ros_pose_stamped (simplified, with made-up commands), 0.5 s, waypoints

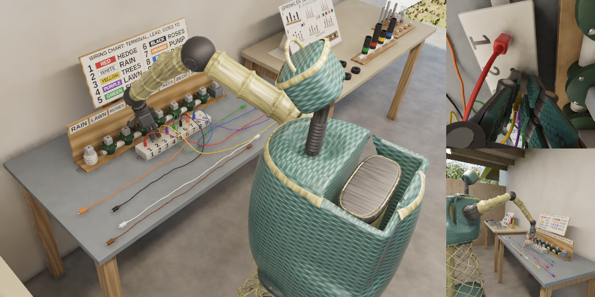R 844 -201 70, -17 -27 -95, 84 -54 1, 12. Base. Camera -266 944 1355, 41 -64 -65, -82 -58 5
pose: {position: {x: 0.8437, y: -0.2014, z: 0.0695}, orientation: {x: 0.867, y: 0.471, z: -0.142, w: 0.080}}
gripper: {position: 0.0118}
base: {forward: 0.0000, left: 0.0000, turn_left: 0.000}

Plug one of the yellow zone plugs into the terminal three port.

pose: {position: {x: 0.8442, y: -0.2016, z: 0.0687}, orientation: {x: 0.868, y: 0.472, z: -0.138, w: 0.075}}
gripper: {position: 0.0220}
